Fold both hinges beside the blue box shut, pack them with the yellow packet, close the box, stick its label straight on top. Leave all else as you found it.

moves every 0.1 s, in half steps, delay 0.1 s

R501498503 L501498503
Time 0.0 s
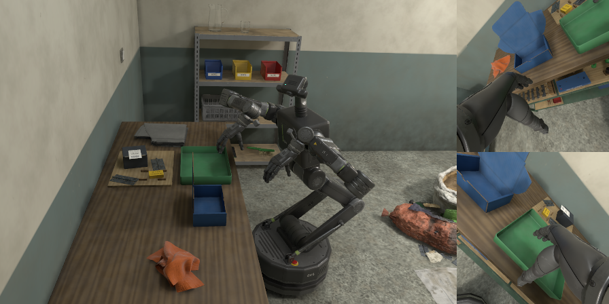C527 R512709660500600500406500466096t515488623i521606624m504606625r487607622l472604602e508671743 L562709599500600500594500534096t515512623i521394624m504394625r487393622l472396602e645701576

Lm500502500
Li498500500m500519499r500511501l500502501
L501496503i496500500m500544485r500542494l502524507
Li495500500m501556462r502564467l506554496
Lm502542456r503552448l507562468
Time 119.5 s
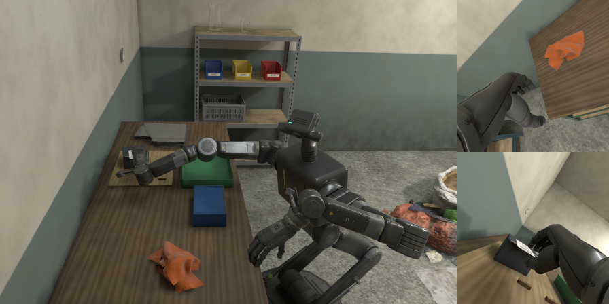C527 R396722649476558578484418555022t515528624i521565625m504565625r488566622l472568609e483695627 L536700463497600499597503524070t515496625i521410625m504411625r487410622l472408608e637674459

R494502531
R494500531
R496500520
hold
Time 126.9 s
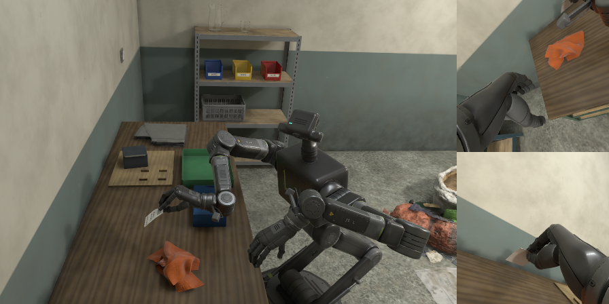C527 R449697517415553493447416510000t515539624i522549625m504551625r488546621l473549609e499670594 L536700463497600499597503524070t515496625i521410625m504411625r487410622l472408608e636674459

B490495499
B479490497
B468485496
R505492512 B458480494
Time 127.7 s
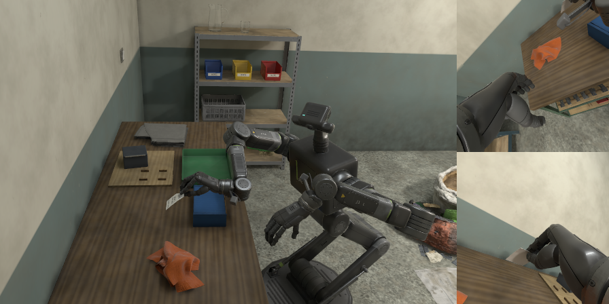C527 R469697548415553495447416511000t515539624i522549625m504551625r488546621l473549609e521670624 L554700492497600499598503522070t515496625i521410625m504411625r487410622l472408608e654674485

B443474492
Rt501508497m500495497 B447475493
B453478494
B460481495
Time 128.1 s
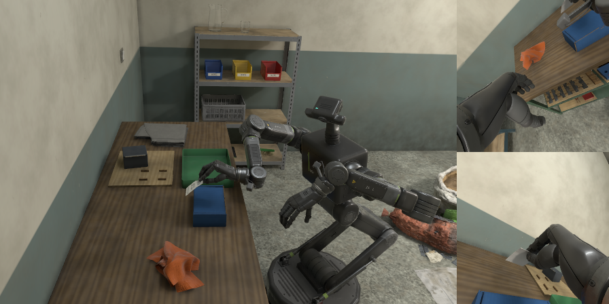C527 R485697571415552497448416512000t515539624i521549625m504551624r488546621l473549609e538670645 L569700513497600499598504520070t515496625i521410625m504411625r487410622l472408608e668674503

B470486496
B482491498
B492496499
hold
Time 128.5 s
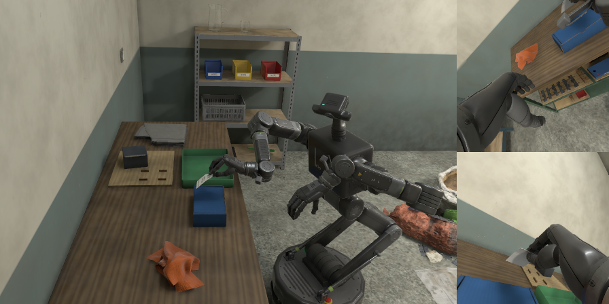C527 R491697580415552497448416513000t515539624i521549625m504551624r488546621l473549609e545670654 L575700521496600499598504519070t515496625i521410625m504411625r487410622l472408608e674674511

hold
hold
hold
hold
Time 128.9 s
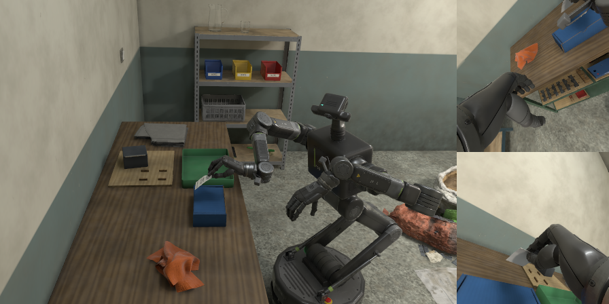C527 R490697579415553498447416513000t515539624i521549625m504551624r488546621l473549609e544670653 L574701520497600500598503519070t515496625i521410625m504411625r487410622l472408608e673674511

hold
hold
hold
R496520503499496497500
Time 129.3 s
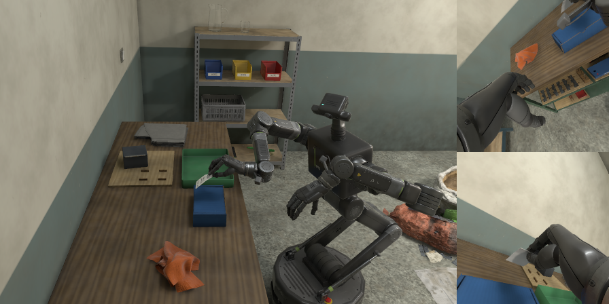C527 R490697579415553498448416513000t515539624i521549625m504551624r488546621l473549609e544670654 L574700521497600499598503519070t515496625i521410625m504411625r487410622l472408608e674674511

R493540505501494494500e496506503
R492550507502494492500e498506499
R495544504501494494500e499506497
R503536504e497512496
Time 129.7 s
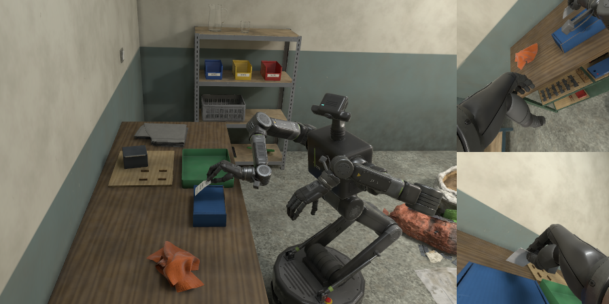C527 R489706579418556494443418510000t515539624i521549625m504551624r488546621l473549609e544672654 L574700521497600499598503519070t515496625i521410625m504411625r487410622l472408608e674674511

R509528505501498498500
R511520504 L501496503
R513514505
R514514503
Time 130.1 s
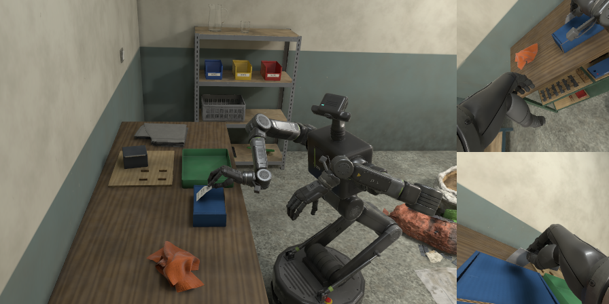C527 R490712580418557494443419509000t515539624i521549625m504551624r488546621l473549609e543673654 L574700521497600499598503519070t515496625i521410625m504411625r487410622l472408608e674674511

R512510502e495520497
R511512504499500497500
R511514504
R511514504500500496500
